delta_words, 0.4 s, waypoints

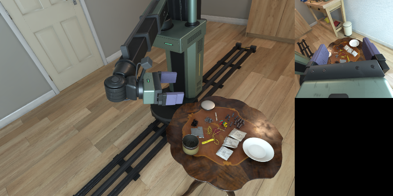R 28 353 432, 98 19 7, 7 0 -100, 94. Base. Camera 1373, -11 66 74, 99 17 0

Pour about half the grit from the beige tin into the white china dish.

R down 44 tipright 1 B500500500
